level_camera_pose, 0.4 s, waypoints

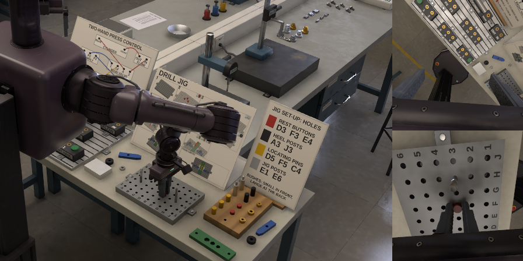R -1 1237 1435, 0 100 0, -60 0 -80, 14. L -412 821 1695, 0 100 0, 99 0 14, 110. Base. Camera 1274, 5 57 82, 100 -8 0
R500809609500600500440500420014 L397705674500600500599500514110 B500500500

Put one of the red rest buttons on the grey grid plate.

R500810609500600500440500420025
